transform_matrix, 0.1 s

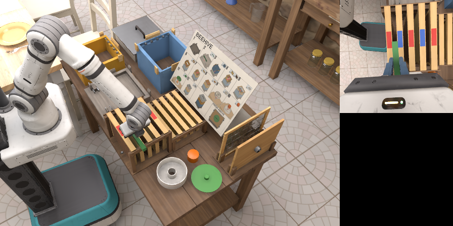R 386 -248 230, -7 35 -93, 99 17 -1, 15. Base. Camera 225 -966 1288, 26 56 -79, 91 -42 0
matrix: -0.158 0.985 -0.067 0.386 0.919 0.172 0.355 -0.248 0.361 -0.005 -0.933 0.230; gripper: 0.015
base: 0.000 0.000 0.000

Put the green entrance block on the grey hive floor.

matrix: -0.157 0.985 -0.066 0.381 0.917 0.171 0.360 -0.192 0.366 -0.004 -0.931 0.228; gripper: 0.007
